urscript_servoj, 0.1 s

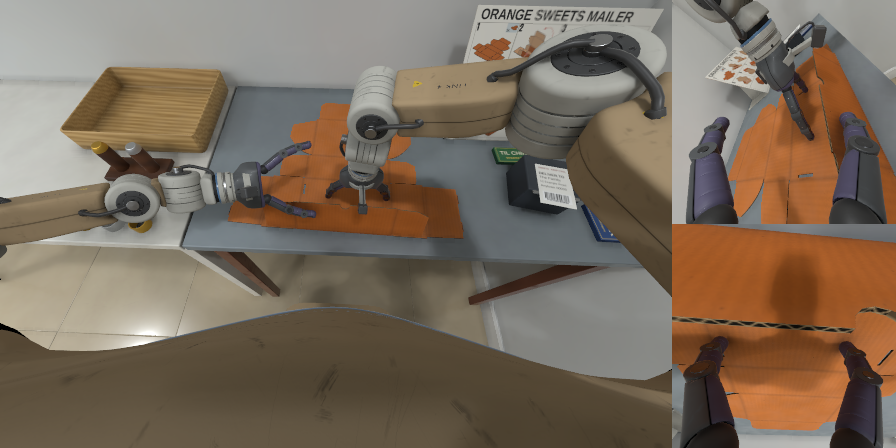R joints 89 -7 -109 73 -69 -9 81, 428 -36 816, 21 0 -98, 0 100 0, 126, tips 0 -74 145, 0 74 146. L joints 50 53 -85 107 -3 12 98, 400 80 910, 32 -92 -24, -73 -8 -68, 126, tips 0 74 146, 0 -74 147. Torso joints 489. Base. Head 3 63. Camera 84 5 1337, 45 2 -89, 4 -100 0
servoj([1.5523, -0.1228, -1.9110, 1.2719, -1.2042, -0.1571, 1.4147]) # right
rq_move(0) # right
set_thumb([0.000, -0.074, 0.145]) # right
set_index([0.000, 0.074, 0.146]) # right
servoj([0.8641, 0.9223, -1.4773, 1.8682, -0.0475, 0.2181, 1.7170]) # left
rq_move(0) # left
set_thumb([0.000, 0.074, 0.146]) # left
set_index([0.000, -0.074, 0.147]) # left
set_torso([0.489])
set_base([0.000, 0.000, 0.0000])
set_head([0.0440, 1.1028])

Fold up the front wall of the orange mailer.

servoj([1.5450, -0.1210, -1.9142, 1.2728, -1.1977, -0.1576, 1.4117]) # right
rq_move(19) # right
set_thumb([0.000, -0.070, 0.147]) # right
set_index([0.000, 0.070, 0.148]) # right
servoj([0.8906, 0.8342, -1.4796, 1.6790, -0.0864, 0.3406, 1.6982]) # left
set_thumb([0.000, 0.071, 0.147]) # left
